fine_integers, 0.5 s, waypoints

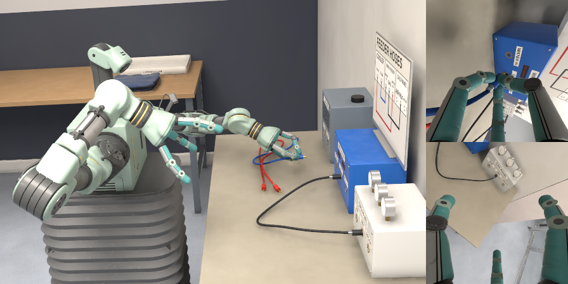R 325 -348 351, 78 7 -63, 27 -93 23, 142, tips 0 -82 147, 71 41 147, -71 41 147. L 610 225 90, 83 -30 -46, 55 46 70, 10, tips 0 10 144, 13 -5 145, -14 -5 145. Base. Camera 457 -1647 880, -7 93 -36, 100 5 -6
32503,-34802,35101,26987,5358,13141,14210,0,-8184,14667,7069,4080,14674,-7070,4080,14674,61014,22476,8993,12153,16769,3436,956,0,1017,14428,1266,-458,14530,-1379,-513,14508,0,0,0

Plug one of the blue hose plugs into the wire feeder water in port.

32451,-34770,35080,26994,5367,13153,14210,0,-8180,14669,7068,4079,14675,-7068,4079,14675,61040,22530,8973,12159,16845,3390,0,0,918,14323,-286,-441,13761,-246,-119,14005,-163,-2538,26
